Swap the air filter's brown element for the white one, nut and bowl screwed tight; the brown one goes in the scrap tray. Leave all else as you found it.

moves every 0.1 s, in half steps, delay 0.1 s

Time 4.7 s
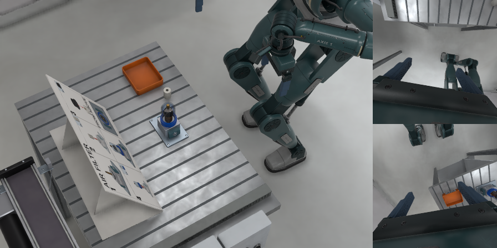C555 R506833602500600501534500406110e498787676 L564833518500600500465500594110e638782503

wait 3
L500502500503498501500
L500504500504496503500
L501506502506494504500e506514499
L499508503506494504500
L497510504509494505500
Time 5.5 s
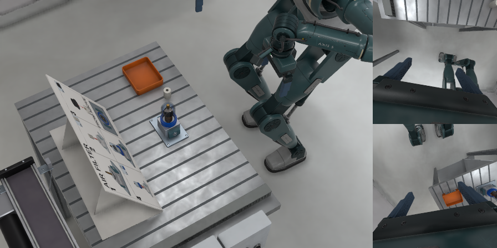C555 R506833602500600500534500406110e498787676 L564834518498600503462496592110e639785502

L496512506511492504500
L493512508512492506500
L490514511512492506500e503526496
L487514515514494507500e497536495
L484516518516494506500e497540493
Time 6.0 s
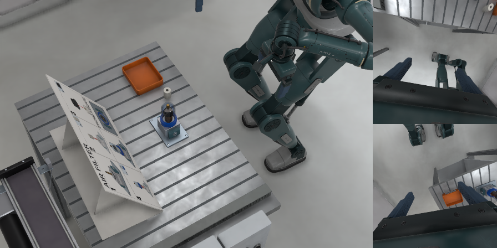C555 R506833602500600500534500406110e498787676 L562837521493599514456485589110e640793501

L481516525516496506500e489540492
L478514528515496504500e483540492
L473512533515498504500e480540490
Re502498499 L471512536515500504500e472536491
L468510540515504504500e466532489
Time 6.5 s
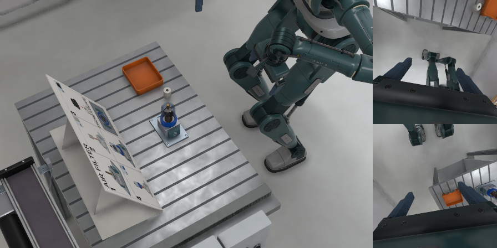C555 R506833602500600500534500406110e498787676 L556841528489596527455471584110e635803499

L463506544513504505500e460526490
L465506548510506502500e455520490
L465502548507508501500e451514490
L467498547504510500500e443504492
L469498546504510498500e444496493
